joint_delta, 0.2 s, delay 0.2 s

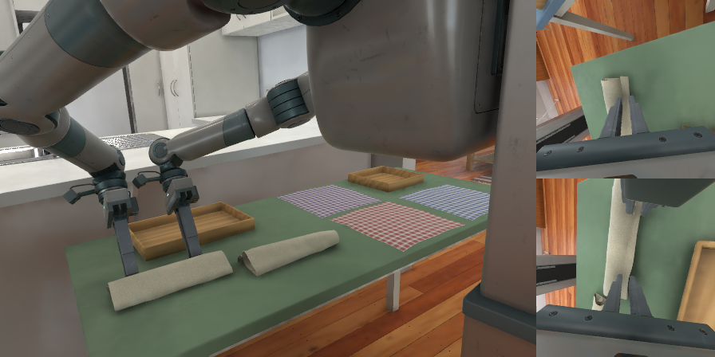R joints 67 -5 -93 42 104 -91 -35, 550 78 38, -56 10 -83, 81 -13 -56, 16. L joints 75 21 -110 59 108 -91 -63, 573 219 38, -56 9 -83, 82 -13 -56, 16. Torso joints 739. Base. Camera -175 437 413, 75 -61 -25, -64 -76 -5

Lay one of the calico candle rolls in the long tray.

R525539496615473532577515 L529540506592477539549515 B500500500
